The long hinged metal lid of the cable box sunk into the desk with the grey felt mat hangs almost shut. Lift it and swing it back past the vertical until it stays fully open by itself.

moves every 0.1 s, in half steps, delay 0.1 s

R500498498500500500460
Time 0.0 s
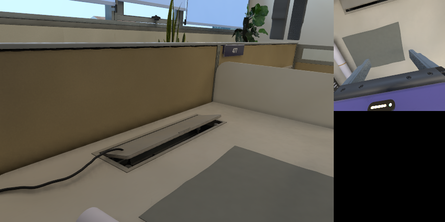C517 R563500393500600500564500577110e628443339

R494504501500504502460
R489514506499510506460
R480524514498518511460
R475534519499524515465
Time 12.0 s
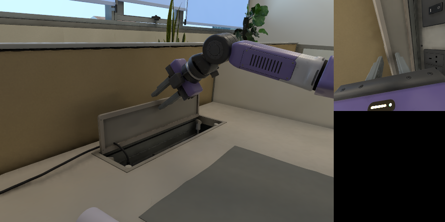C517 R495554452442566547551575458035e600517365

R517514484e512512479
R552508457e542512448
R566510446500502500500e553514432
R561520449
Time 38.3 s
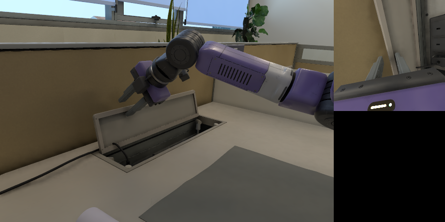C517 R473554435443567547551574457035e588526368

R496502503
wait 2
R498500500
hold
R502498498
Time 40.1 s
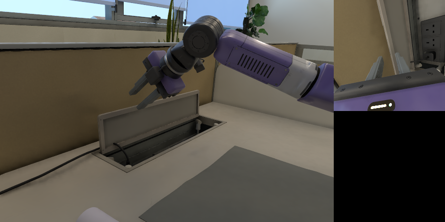C517 R481547428443567548551574457035e596524364

R477532517e481510506
R479522517e484504510
R473512520e477502517
R468506525e472500522
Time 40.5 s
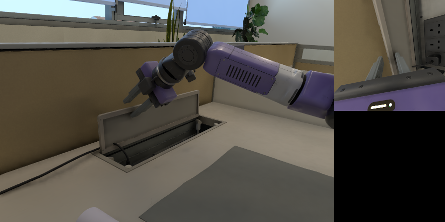C517 R476554432443567547551574457035e591527365

R479502517e481498516
R491498506
hold
hold
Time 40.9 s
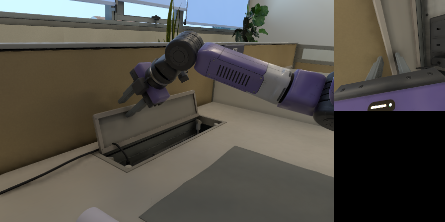C517 R473555435443567547552574457036e587527368

R517476484502500502530
R535454470
R547442462e547480482
R550440457e550472484
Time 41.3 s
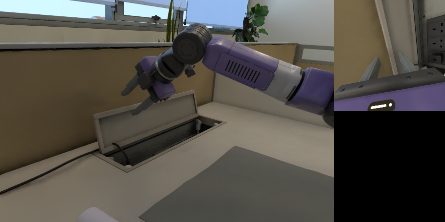C517 R477548431443566548551575458064e591526366

R547446460
R538454468
R528466476
R519478484
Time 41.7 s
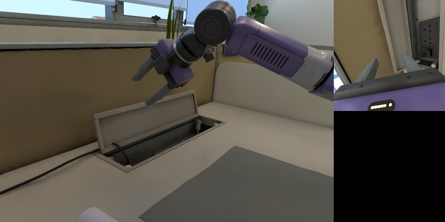C517 R487538423443566548551575458066e600521362

R508488490
hold
hold
hold
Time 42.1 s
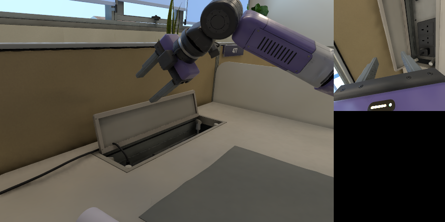C517 R489536422443566548551575457066e602520361

hold
hold
hold
hold
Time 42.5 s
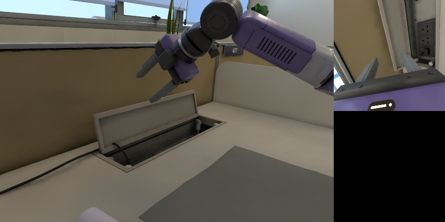C517 R489536422443566548551575457066e602520361

hold
hold
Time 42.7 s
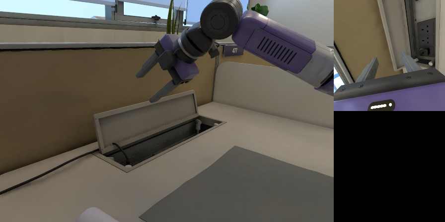C517 R489536422443566548551575457066e602520361

hold
hold
hold
hold
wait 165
done
